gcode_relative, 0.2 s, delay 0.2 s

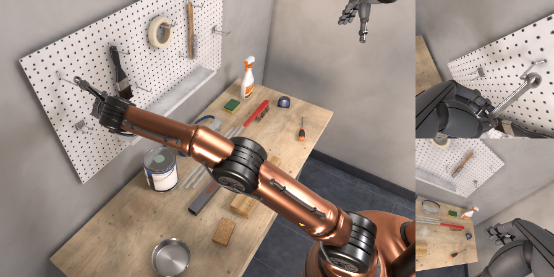R 426 56 829, 0 0 -100, 100 0 0, 81, tips 13 -10 103, 18 89 104, 3 90 105, -11 90 102. L 516 717 654, 100 -6 -2, -2 -60 80, 0, tips 11 -35 104, 19 -47 104, 4 -47 105, -8 -37 47. Camera -223 548 1190, 68 -12 -72, -19 -98 -1

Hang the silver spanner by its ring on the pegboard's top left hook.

T2 G91 G1 X1.6 Y2.2 Z-6.2 A0.4 B-0.3 C0.0 S0.0
